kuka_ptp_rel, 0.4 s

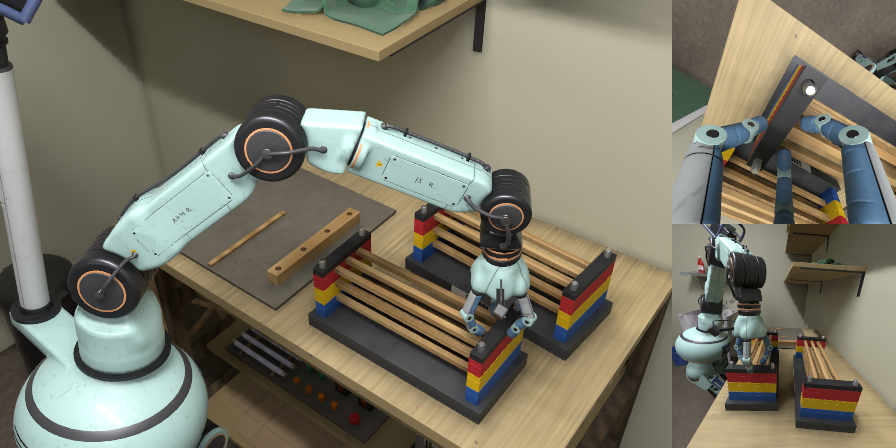R joints 55 38 68 9 66 -150, 352 -498 163, 3 -3 -100, -3 100 -3, 43, tips 0 -30 147, 26 15 146, -25 15 146. Torso joints 220. Base. Camera -426 -884 1033, 57 55 -61, 67 -74 -4

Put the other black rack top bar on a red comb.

PTP_REL {A1 0.32, A2 -1.06, A3 -2.15, A4 -0.17, A5 3.22, A6 0.22}
GRIP(42.6)
